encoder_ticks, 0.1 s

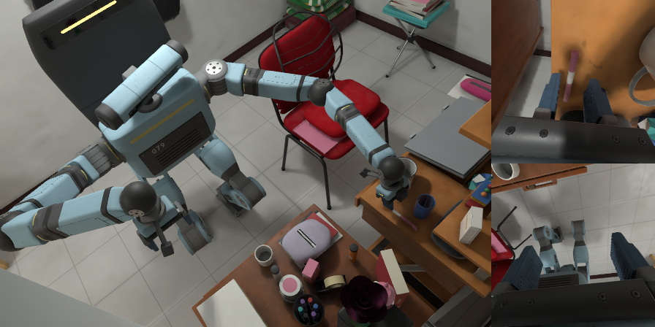R joints 127 34 -100 89 -60 101 -125, 578 -195 419, 0 0 -100, 0 -100 0, 94. L joints 80 38 -79 55 77 -80 15, 808 436 61, 17 1 -98, 3 100 2, 34. Torso joints 126. Camera 1093 -133 1191, -56 22 -80, 60 77 -21
3491,2437,905,3060,1366,3200,625,94,2960,2481,1150,2675,2928,1135,2219,34,126

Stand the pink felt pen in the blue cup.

3491,2437,905,3060,1366,3200,625,94,2956,2482,1155,2675,2934,1136,2236,34,126
